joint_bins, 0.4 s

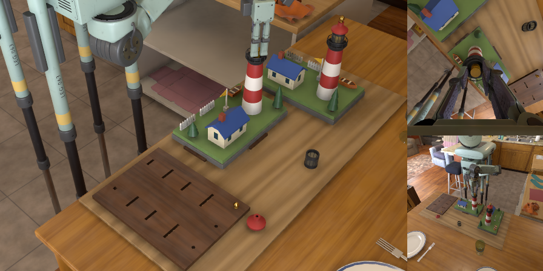R joints -98 109 61 112 61 107 -77, 534 226 256, 1 0 -100, 79 -61 1, 29. Torso joints 586. Base. Camera 1195 -737 996, -49 55 -68, 75 66 0

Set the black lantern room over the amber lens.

146 138 133 97 130 134 138 102 128 128 128 128
